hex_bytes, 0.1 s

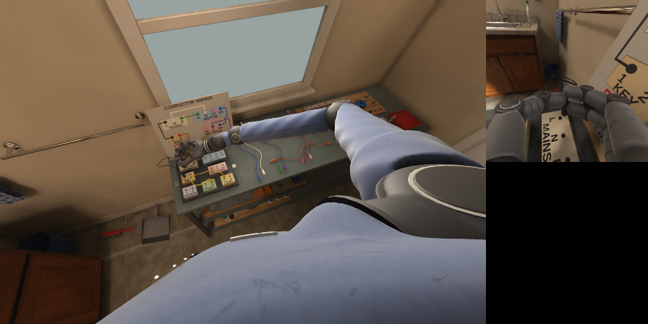R -349 783 508, -91 41 -8, -8 0 100, 0, tips 0 -13 159, 15 2 158, -15 11 160. Base. Head -19 58. Camera 1733, 0 85 52, 100 0 0

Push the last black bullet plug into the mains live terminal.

7E97D781E800800800FFF800800800800800800800800800800800800800800
